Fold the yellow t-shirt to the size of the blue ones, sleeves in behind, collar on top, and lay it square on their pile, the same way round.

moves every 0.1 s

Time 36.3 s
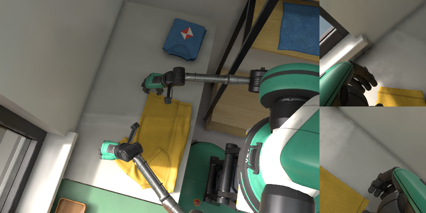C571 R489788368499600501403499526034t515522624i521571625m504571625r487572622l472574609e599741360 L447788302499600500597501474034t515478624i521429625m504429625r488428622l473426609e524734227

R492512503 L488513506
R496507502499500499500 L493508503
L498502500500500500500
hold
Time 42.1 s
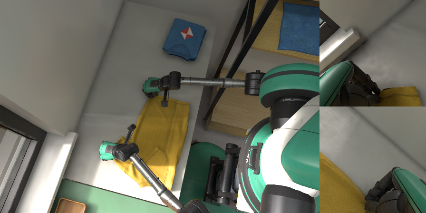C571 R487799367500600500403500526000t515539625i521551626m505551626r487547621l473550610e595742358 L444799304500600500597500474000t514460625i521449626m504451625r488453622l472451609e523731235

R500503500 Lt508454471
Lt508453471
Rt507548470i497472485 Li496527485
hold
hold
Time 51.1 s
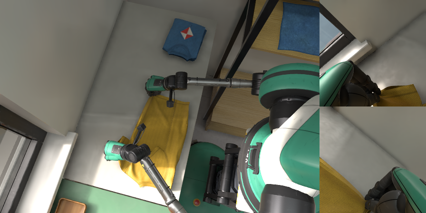C571 R489793367489599503404489525000t515540625i521552626m503548625r487547621l473550610e602742357 L450784302489599503596512475000t514459624i522449626m504450625r488453622l472451609e528737223

R503496499501500503500 L510490497500500503500
R503496499501500503500 L511489497501500503500
R504496499501500503500 L512489497501500503500
R504496499501500503500 L513490497501500503500
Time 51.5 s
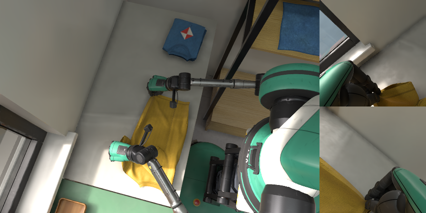C571 R490791367484599504405484525000t515540625i521552626m503548625r487547621l473550610e606742357 L455779300484599504595517475000t514458624i522449626m504450625r488453622l472451609e531739219

R504496499501500504500 L514491496501500503500
R505497499501500504500 L516491496501500504500e507503487
R505497498501500505500 L518492496501500504500
R506498498501500505500 L519492495501500505500
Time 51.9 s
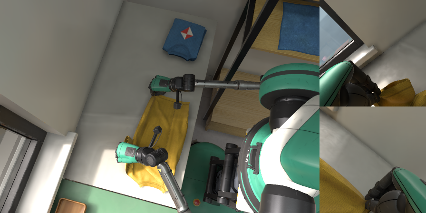C571 R492790366478597506406477525000t515541625i521552626m503548625r487547621l473550610e610742355 L462776298478597506594523475000t514458624i522449626m504450625r488453622l472451609e535741214

R506498499501500505500 L520493495501500505500
R506498499502500505500 L521494495501500505500
R507499498502500505500 L522496494501500505500
R507499498501500505500 L522498495501500505500
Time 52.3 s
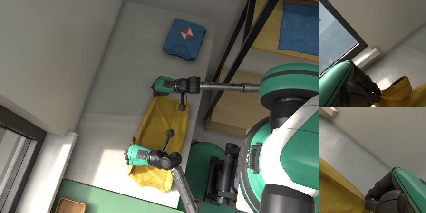C571 R494789366470595508408469524000t515541625i521552626m503548625r487547621l473550610e615742352 L471773296471595508592531476000t514458624i522449626m504450625r488453622l472451609e541743208

R507500498501500506500 L522500495501500505500
R507501498502500506500 L523503494501500505500
R506502499502500505500 L523507494501500505500
R506502499501500505500 L522509495501500504500e513501488
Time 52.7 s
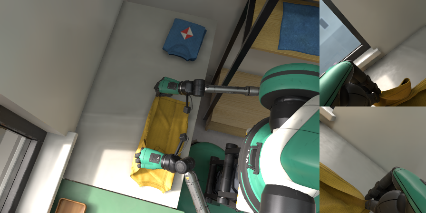C571 R497789365463592510411461523000t515541625i521552626m503548625r487547621l473550610e620742348 L481775293464593510590538476000t514458624i522449626m504450625r488453622l472451609e549744202

R506503498501500505500 L520510495501500504500
R505502498502500505500 L519510495501500504500
R505502499502500505500 L517510496501500504500
R505503499501500504500 L516511496500500503500
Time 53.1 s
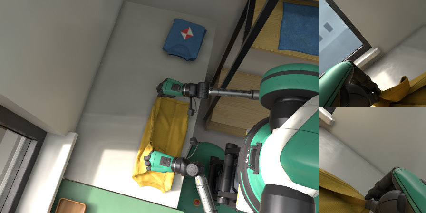C571 R499790364456589512414454523000t515541625i521552626m503548625r487547621l473550610e623742344 L489779291458590511587543477000t514458624i522449626m504450625r488453622l472451609e554744198

R504503499501500504500 L514511496500500503500
R503503499501500504500 L513511497
R503502500501500503500 L511511497500500502500
R503502500501500503500 L510510497501500502500
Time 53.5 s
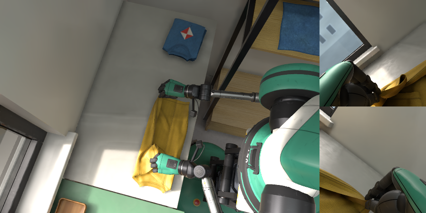C571 R500791364451586513416450522000t515541625i521552626m503548625r487547621l473550610e625742341 L494784290455589512586547477000t514458624i522449626m504450625r488453622l472451609e559744196

R502503499500500503500 L509509498501500502500
R502503499500500502500 L507508499
L504505499500500501500
R500500500500500501500
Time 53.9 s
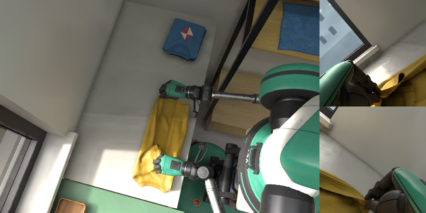C571 R501792364449585513418447522000t515541625i521552626m503548625r487547621l473550610e626742339 L497787289453587512585549478000t514458624i522449626m504450625r488453622l472451609e561744195

L500500500
hold
hold
R501500500 L502502500
R502501500 L503504499500500501500
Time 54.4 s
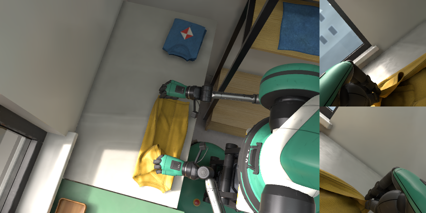C571 R501792364449585513418447522000t515541625i521552626m503548625r487547621l473550610e626742339 L497787289453587512585549478000t514458624i522449626m504450625r488453622l472451609e561744195

R503502499 L504505499
R503502499501500501500 L505505498500500501500
R503502499 L507506498501500501500
R504503499500500501500 L507506498501500502500
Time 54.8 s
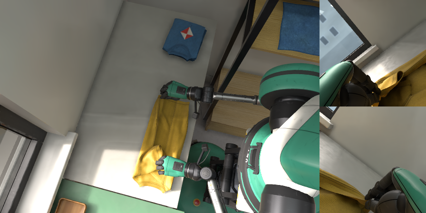C571 R502793364448584514419446521000t515541625i521552626m503548625r487547621l473550610e626742338 L499790289452586513584550478000t514458624i522449626m504450625r488453622l472451609e562744194

R504503500500500501500 L507506498
R503503500 L507506498500500501500
R503503499500500501500 L507505498500500501500
R503503499 L507504498500500501500
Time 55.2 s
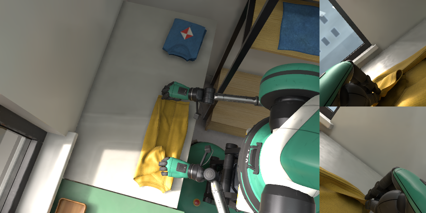C571 R504795363447583514419445521000t515541625i521552626m503548625r487547621l473550610e627741336 L502792288450585514583552478000t514458624i522449626m504450625r488453622l472451609e564744194

R502502499 L506503498500500501500
R501502500501500501500 L505503499500500501500e499499499
R501501500 L503502500
hold
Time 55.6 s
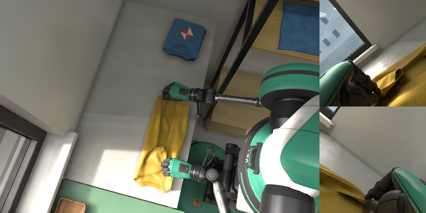C571 R504795363446583515420444521000t515541625i521552626m503548625r487547621l473550610e627741335 L504793287449585513582553478000t514458624i522449626m504450625r488453622l472451609e564744193

L500500500
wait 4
L500500499
hold
hold
hold
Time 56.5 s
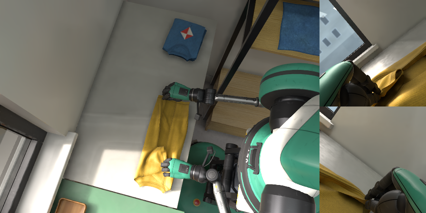C571 R504795363446583515420444521000t515541625i521552626m503548625r487547621l473550610e628741335 L504793287449585513582553478000t514458624i522449626m504450625r488453622l472451609e564744193

Rt506542475i497474487m502491494r500502501l499501500 L500499500t507460475i497525487m501511493r500498500l499498500
R501499500t503521489i499492496m501503498r499510501l498508501 L500498500t504480490i498509495m501499497r500491501l497491501
Rt500494499i500509499m500516501r500514501l499518500 Lt501507499i499489500m499487500r499479502l499484501
Rt499484500i499515499m500514500r500516500l499518500 L501499500t500517500i499484500m499486499r500485500l501485500
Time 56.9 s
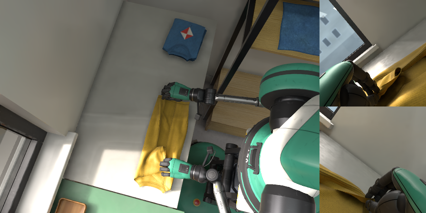C571 R504795363446583515420444521002t515540623i521557625m504558625r487559622l471562610e628741335 L504793287449585513582553478003t514460623i521443626m505442625r487439623l471439610e564744193

R500499499t499481501i499516499m501517501r501509499l501512499 L501498500t501520501i500484499m498484500l501490499
R501498499t500487501i500510500m501509501r500508499l501506499 Lt500513501i500491499m499492500r501495499l501493499
Rt500496500i500502500m500504500r500504500 L500499500t500503501i500498500m499497501
Rl501501500 L500498500t500499500r500497500
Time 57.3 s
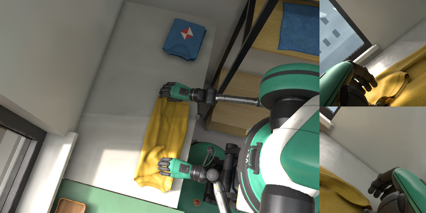C571 R504795363446583515420444521030t515524624i521569625m504569625r487568621l472571609e628741335 L504792287449585513582553478030t515476625i521431625m504431625r488432622l472430609e565744193

R501499500t500501500 L501498500
hold
R501499500 L501499499
R502499499 L502498499
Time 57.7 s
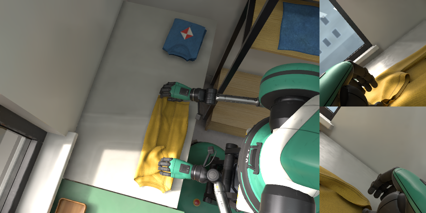C571 R505794363446583515420444521029t515525624i521568625m504569625r487569622l473571609e629741335 L505792287449585513582553478029t515475624i521431626m504431625r488431622l472429609e565744193

R504499499 L504498499
R506499499 L505499499
R507499498 L506499499
R507498498 L507499498
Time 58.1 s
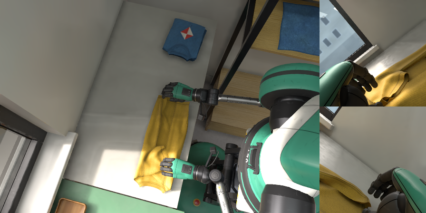C571 R508794362446583514420444521029t515525624i521568625m504569625r487569622l473571609e631740334 L507791286449585514582553478029t515475624i521431626m504431625r488431622l472429609e566743192

R506498498 L507498498
R506497498 L506497499
R505495499499500499500 L505495499500500499500
R505493499 L504493499
